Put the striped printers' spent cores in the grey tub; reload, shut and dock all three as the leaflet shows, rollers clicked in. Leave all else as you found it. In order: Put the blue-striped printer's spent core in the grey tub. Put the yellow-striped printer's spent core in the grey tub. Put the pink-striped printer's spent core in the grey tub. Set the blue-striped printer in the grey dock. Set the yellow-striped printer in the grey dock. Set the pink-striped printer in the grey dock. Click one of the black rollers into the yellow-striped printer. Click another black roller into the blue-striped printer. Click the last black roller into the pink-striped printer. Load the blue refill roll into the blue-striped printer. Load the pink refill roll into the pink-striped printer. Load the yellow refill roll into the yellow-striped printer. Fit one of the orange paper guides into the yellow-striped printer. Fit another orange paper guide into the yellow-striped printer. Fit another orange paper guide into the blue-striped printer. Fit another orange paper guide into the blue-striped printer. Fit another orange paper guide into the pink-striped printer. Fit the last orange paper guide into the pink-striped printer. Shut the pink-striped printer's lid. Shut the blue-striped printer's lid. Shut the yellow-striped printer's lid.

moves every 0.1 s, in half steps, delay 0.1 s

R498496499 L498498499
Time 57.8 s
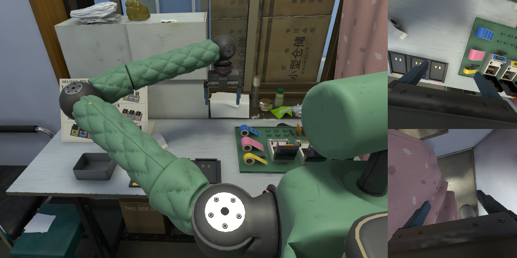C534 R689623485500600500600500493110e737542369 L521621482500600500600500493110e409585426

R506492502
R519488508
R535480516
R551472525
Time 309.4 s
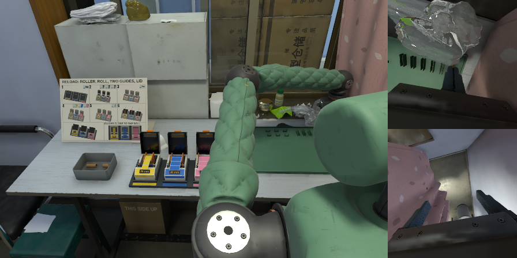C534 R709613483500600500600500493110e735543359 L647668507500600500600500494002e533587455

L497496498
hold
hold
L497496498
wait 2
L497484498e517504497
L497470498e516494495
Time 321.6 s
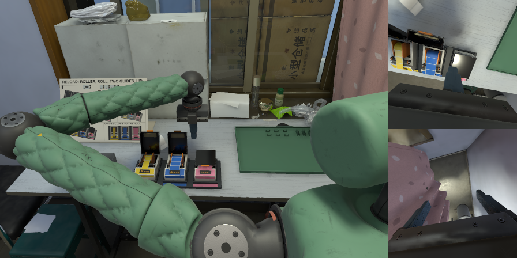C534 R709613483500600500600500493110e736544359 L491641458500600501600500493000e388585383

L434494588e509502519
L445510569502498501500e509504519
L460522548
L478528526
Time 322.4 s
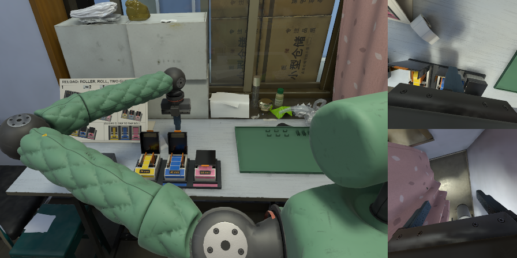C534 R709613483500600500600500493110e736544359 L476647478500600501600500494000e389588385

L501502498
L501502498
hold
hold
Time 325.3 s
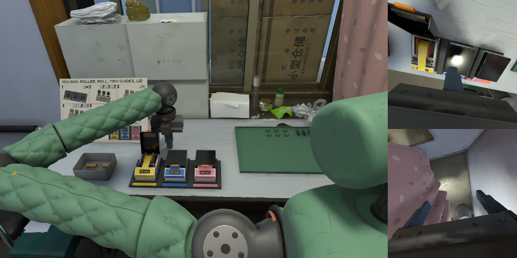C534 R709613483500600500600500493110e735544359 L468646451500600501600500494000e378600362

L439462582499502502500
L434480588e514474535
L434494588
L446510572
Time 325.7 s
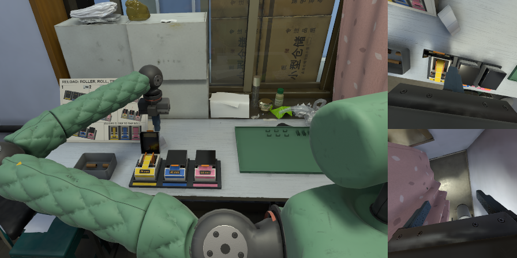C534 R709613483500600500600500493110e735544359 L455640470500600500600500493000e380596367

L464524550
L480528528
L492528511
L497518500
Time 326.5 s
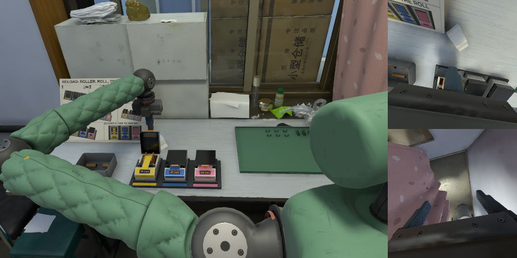C534 R709613483500600500600500493110e736544359 L448648480500600500600500493000e381596372

hold
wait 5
L502496497
hold
hold
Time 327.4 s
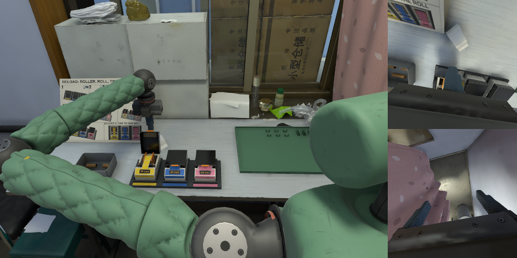C534 R709613483500600500600500493110e736544359 L448648480500600500600500493000e381596372

hold
L499492474
L497488449
L496486430501500498500e481520452
L495490422e484524451
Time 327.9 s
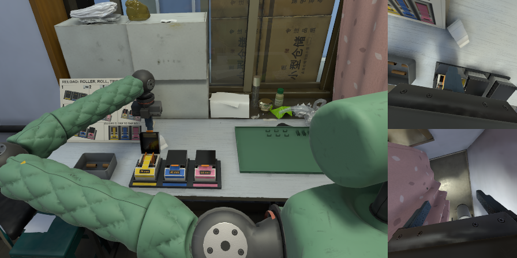C534 R709613483500600500600500493110e736544359 L447647473500600500600500493000e378600364

L495504422e485530452
L497516426
L498528434
L498538442
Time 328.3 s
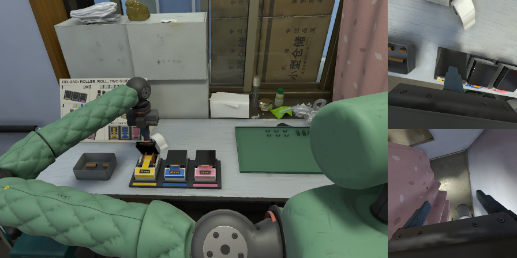C534 R709613483500600500600500493110e736544359 L446648458500600501600500493000e375606354

L498540454
L499540464
L499532477
L501524486
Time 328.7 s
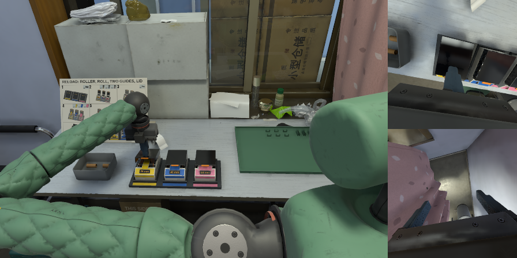C534 R709613483500600500600500493110e735544359 L445657448500600501600500493000e373613345

L500518493
L501514496
hold
L501506496
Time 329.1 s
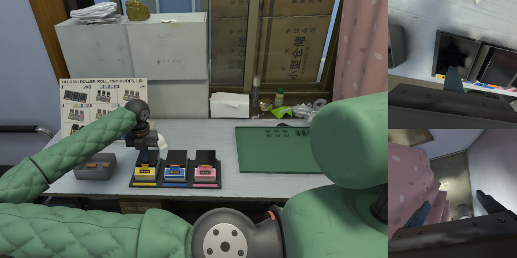C534 R709613483500600500600500493110e735544359 L445661446500600501600500493000e373615343

hold
hold
L501492496
L502474494500500500510
L504446491500500500508
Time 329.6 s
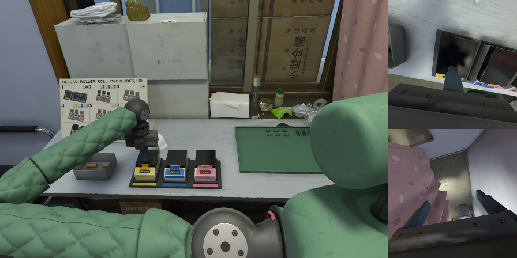C534 R709613483500600500600500493110e735544359 L445660446500600500600500493000e373615343

L507422487500500500512
L510398483
L514392478500500500531
L518402468
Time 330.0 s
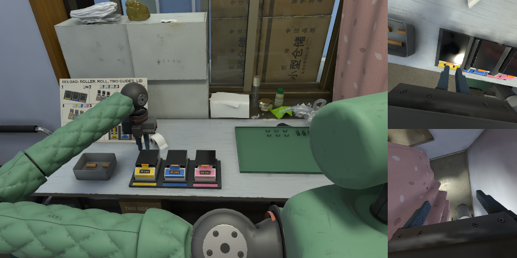C534 R709613483500600500600500493110e735544359 L447642443500600501600500493026e373613343

L520418458499500502525
L524444450
L526466450500500500519
L524482453
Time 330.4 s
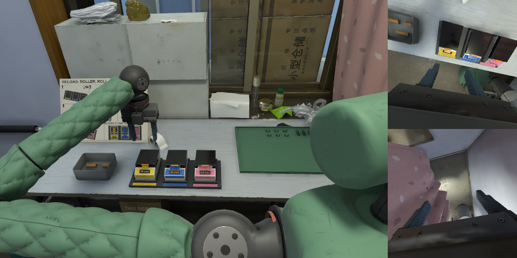C534 R709613483500600500600500493110e735544359 L451627434500600501600500493072e373611343

L520492462498500499503
L511498478
L507498487
L503500492
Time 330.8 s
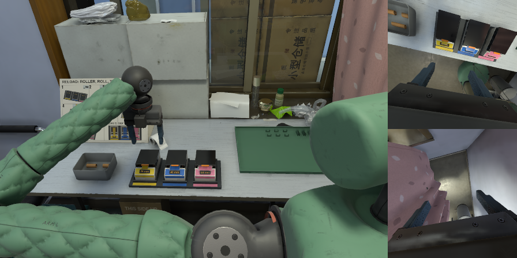C534 R709613483500600500600500493110e735544359 L455626428500600501600500493080e373613341

L502502497
hold
hold
L500498497
hold
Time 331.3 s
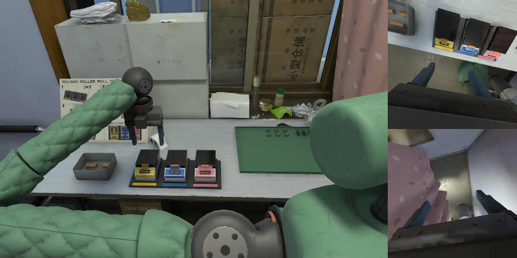C534 R709613483500600500600500493110e735544359 L455627427500600500600500493080e373613341

hold
hold
hold
hold
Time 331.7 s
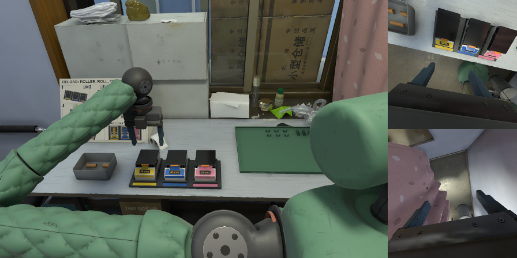C534 R709613483500600500600500493110e735544359 L455627427500600500600500493080e373613341

hold
hold
hold
hold
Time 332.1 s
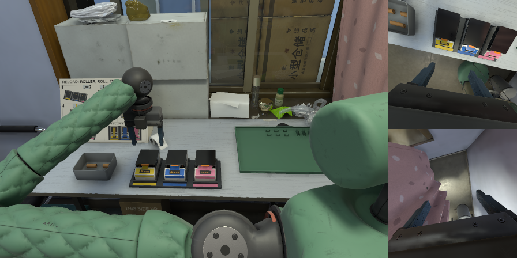C534 R709613483500600500600500493110e735544359 L455627427500600500600500493080e373613341

done
